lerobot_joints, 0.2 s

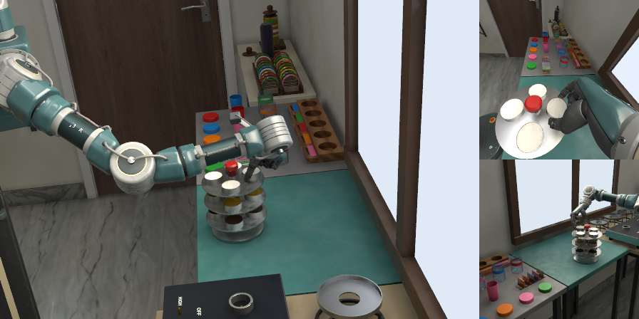R joints 47 41 -27 57 92 -90 -39, 577 -271 974, -36 33 -87, 67 74 0, 28, tips 15 17 124, 16 75 125, 6 45 63, -10 43 56, -22 42 51. Torso joints 784. Base. Camera 125 -1631 1745, 26 85 -46, 94 -34 -9
{"j1.pos": 47.4, "j2.pos": 40.8, "j3.pos": -26.7, "j4.pos": 57.2, "j5.pos": 92.2, "j6.pos": -90.4, "j7.pos": -39.4, "grip.pos": 29, "thumb_x.pos": 15.2, "thumb_y.pos": 17.0, "thumb_z.pos": 124.3, "index_x.pos": 15.6, "index_y.pos": 74.7, "index_z.pos": 125.3, "middle_x.pos": 6.3, "middle_y.pos": 45.0, "middle_z.pos": 62.5, "ring_x.pos": -9.8, "ring_y.pos": 42.6, "ring_z.pos": 56.0, "little_x.pos": -22.1, "little_y.pos": 41.7, "little_z.pos": 50.7, "t1.pos": 784.5, "forward.pos": 0.0, "left.pos": 0.0, "turn_left.pos": 0.0}

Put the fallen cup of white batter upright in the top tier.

{"j1.pos": 47.0, "j2.pos": 40.7, "j3.pos": -26.7, "j4.pos": 56.9, "j5.pos": 92.1, "j6.pos": -90.1, "j7.pos": -39.9, "grip.pos": 13, "thumb_x.pos": 16.1, "thumb_y.pos": 32.6, "thumb_z.pos": 121.2, "index_x.pos": 17.0, "index_y.pos": 59.9, "index_z.pos": 122.4, "middle_x.pos": 6.4, "middle_y.pos": 44.2, "middle_z.pos": 63.1, "ring_x.pos": -9.9, "ring_y.pos": 42.7, "ring_z.pos": 55.9, "little_x.pos": -21.4, "little_y.pos": 40.9, "little_z.pos": 51.4, "t1.pos": 784.5, "forward.pos": 0.0, "left.pos": 0.0, "turn_left.pos": 0.0}
